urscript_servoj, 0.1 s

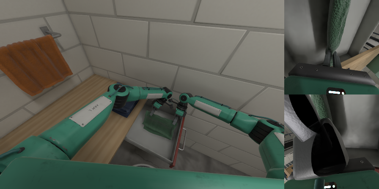R joints 55 44 -77 90 94 -87 -21, 491 -212 784, -45 24 -86, 77 -38 -52, 8. L joints 74 -12 -111 45 96 -100 -61, 557 -43 781, -36 44 -83, -76 37 53, 9. Torso joints 662. Base. Camera 136 3 1453, 68 5 -73, 7 -100 0
servoj([0.9561, 0.7593, -1.3520, 1.5759, 1.6451, -1.5210, -0.3656]) # right
rq_move(236) # right
servoj([1.2843, -0.2062, -1.9460, 0.7873, 1.6740, -1.7425, -1.0608]) # left
rq_move(234) # left
set_torso([0.662])
set_base([0.000, 0.000, 0.0000])

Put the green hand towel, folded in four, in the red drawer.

servoj([0.9591, 0.7546, -1.3556, 1.5633, 1.6238, -1.5167, -0.3696]) # right
rq_move(245) # right
servoj([1.2775, -0.2186, -1.9474, 0.7528, 1.6599, -1.7289, -1.0782]) # left
rq_move(242) # left
set_base([0.000, 0.000, -0.0004])
